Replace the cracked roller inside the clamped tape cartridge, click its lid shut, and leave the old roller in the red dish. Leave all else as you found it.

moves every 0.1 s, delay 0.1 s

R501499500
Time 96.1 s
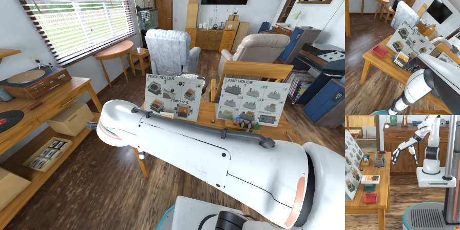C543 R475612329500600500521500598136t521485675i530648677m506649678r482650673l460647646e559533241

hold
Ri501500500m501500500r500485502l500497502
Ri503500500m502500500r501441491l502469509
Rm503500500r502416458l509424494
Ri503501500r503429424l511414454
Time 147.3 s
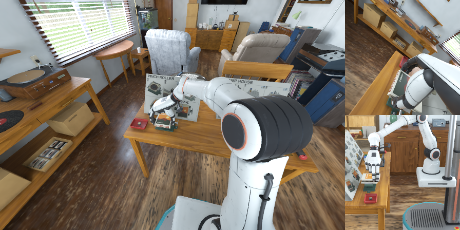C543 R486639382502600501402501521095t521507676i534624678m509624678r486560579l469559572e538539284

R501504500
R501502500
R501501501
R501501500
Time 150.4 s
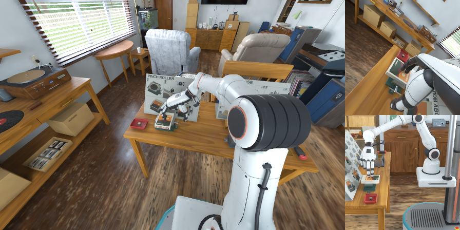C543 R504638389500600500402500521111t521500676i534633678m509632678r486557594l470555584e543541289

R501515499
R501516499
Rm499501502
Rm498501502
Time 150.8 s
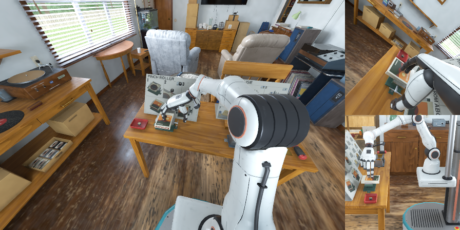C543 R504639390497600502402496521111t521500676i534632678m510632677r486557594l470555584e543541290

Ri499501500m498502502
R501514499498500494500
hold
R501513499m498502503
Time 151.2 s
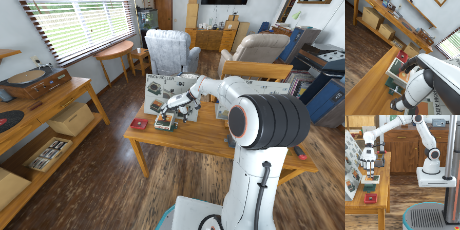C543 R504639390495600502402495521111t521500676i534632678m510632677r486557594l470555584e544542291

R501508499m498503503
R501498499
R500487499
R499477500
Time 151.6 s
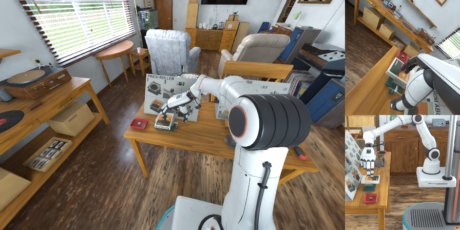C543 R505638389497600501402497520112t521500676i533633678m509633679r486557594l470555584e544541290

R501465497m501499499
R504457495m501498498
R507454489
R511456482
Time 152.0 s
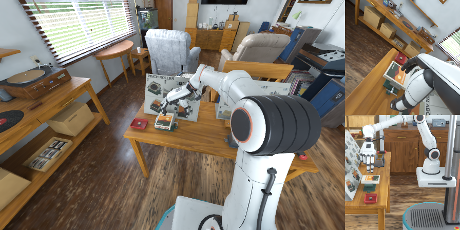C543 R505628389500600500402500521112t521500676i533633678m508634679r486557594l470555584e544539285

R513462480
R511472483
R507483489
R504492494
